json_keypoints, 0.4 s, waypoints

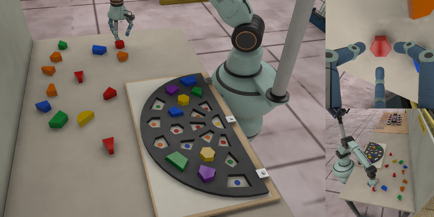R 474 -321 68, 0 0 -100, 99 12 0, 55, tips 0 -35 147, 31 18 147, -30 18 147. Base. Camera 583 918 742, -19 -70 -69, -97 24 2
{"arm": {"points": [473.8, -321.4, 188.4, 436.9, -325.9, 68.3, 511.1, -316.9, 68.4], "thumb": [0.0, -35.5, 146.5], "index": [30.7, 17.7, 146.6], "middle": [-30.4, 17.9, 146.8]}, "base": [0.0, 0.0, 0.000]}

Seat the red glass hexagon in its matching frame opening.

{"arm": {"points": [478.6, -323.2, 168.6, 441.2, -327.7, 48.5, 516.2, -318.6, 48.6], "thumb": [0.0, -36.3, 146.5], "index": [30.9, 17.7, 146.6], "middle": [-30.4, 18.1, 146.8]}, "base": [0.0, -0.2, 0.000]}
